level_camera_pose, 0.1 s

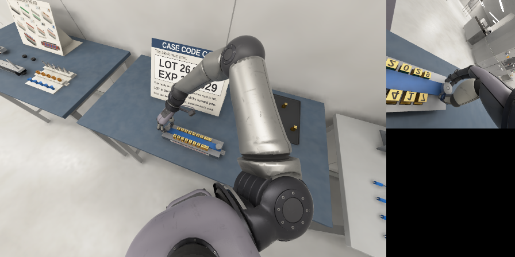R -122 587 334, 0 100 0, -81 0 -59, 24, tips 13 21 104, 20 57 105, 5 58 105, -8 34 55. Base. Head -24 61. Camera 644, 0 87 49, 100 0 0
R469647334500600500419500441024t500500500i500500500m500500500r500500500 B500500500 E500500

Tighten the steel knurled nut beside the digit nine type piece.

R469647334500600500401500484007t501511497i499494498m500493498r500500498
